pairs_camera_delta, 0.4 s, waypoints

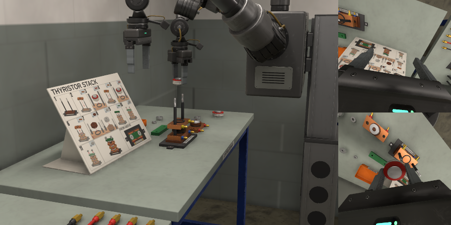R 42 -129 1726, 0 98 22, 52 19 -84, 55. L -95 -143 1367, 1 98 22, -32 21 -92, 110. Base. Camera 487, 0 -98 -22

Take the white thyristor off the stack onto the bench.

R: position x=+13 y=-19 z=+169 rotation rx=-0.1 ry=+0.0 rz=-0.1 grip=-10 | L: position x=+0 y=+0 z=+0 | base forward=+0 left=+0 turn_left=+0.0
